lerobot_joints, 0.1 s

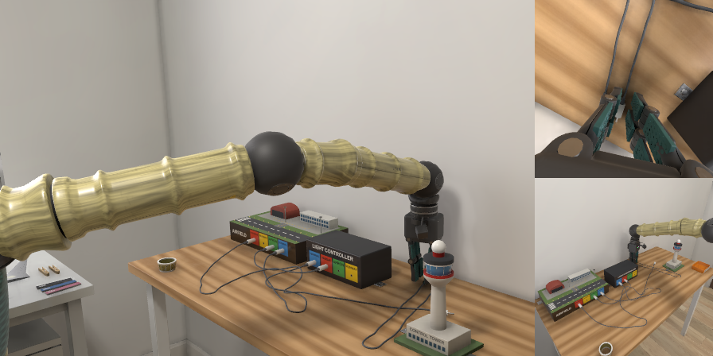R joints 103 39 44 44 -54 -73 -11, 947 -599 34, 0 1 -100, -11 99 1, 19. Torso joints 562. Camera -357 -1248 594, 74 64 -21, 65 -76 -5
{"j1.pos": 103.4, "j2.pos": 39.2, "j3.pos": 44.2, "j4.pos": 43.9, "j5.pos": -54.4, "j6.pos": -73.3, "j7.pos": -11.0, "grip.pos": 17, "t1.pos": 562.4}

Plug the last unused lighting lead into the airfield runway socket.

{"j1.pos": 102.6, "j2.pos": 39.1, "j3.pos": 44.1, "j4.pos": 43.5, "j5.pos": -54.1, "j6.pos": -72.6, "j7.pos": -11.4, "grip.pos": 17, "t1.pos": 562.5}
